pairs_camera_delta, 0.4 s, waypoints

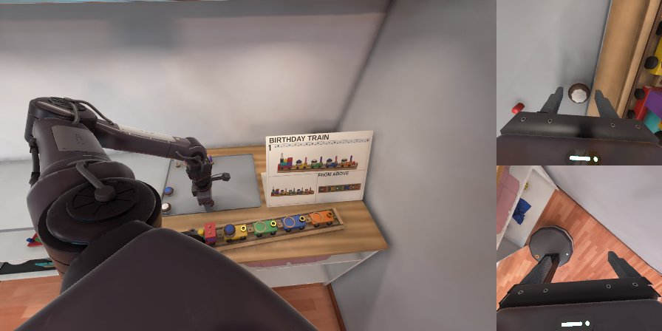R 409 424 223, 0 67 74, 74 50 -45, 110. L -164 153 786, 0 67 75, 16 74 -66, 61. Base. Head 42 48. Camera 721, 0 -67 -74

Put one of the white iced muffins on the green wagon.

R: position x=+0 y=+0 z=+0 rotation rx=+0.0 ry=+0.0 rz=+0.0 | L: position x=+0 y=+0 z=+0 rotation rx=+0.1 ry=+0.0 rz=+0.0 grip=-27 | base forward=+0 left=+0 turn_left=+0.0
